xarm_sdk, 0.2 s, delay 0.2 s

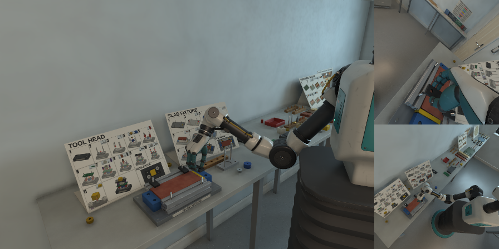R 526 -109 141, 0 2 -100, 46 89 2, 24, tips 15 26 124, 24 65 125, 6 65 125, -10 43 55, -22 42 50. Base. Camera 208 727 664, 37 -86 -35, -92 -38 -4
arm.set_servo_cartesian([525.8, -108.7, 141.2, 179.1, -0.7, 152.6])
arm.set_gripper_position(209)
arm.move_thumb(14.7, 26.5, 124.3)
arm.move_index(23.9, 65.4, 124.6)
arm.move_middle(6.3, 64.9, 124.9)
arm.move_ring(-9.9, 43.3, 55.4)
arm.move_little(-21.9, 42.0, 50.4)
base.move(0.0, 0.0, 0.0)

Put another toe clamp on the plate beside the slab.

arm.set_servo_cartesian([520.8, -107.6, 130.3, 178.5, -0.4, 151.3])
arm.set_gripper_position(77)
arm.move_thumb(14.9, 38.8, 121.3)
arm.move_index(23.6, 62.3, 123.8)
arm.move_middle(6.0, 57.8, 122.0)
arm.move_ring(-10.2, 42.7, 55.6)
arm.move_little(-21.2, 41.1, 50.8)
base.move(0.1, 0.0, 0.0)
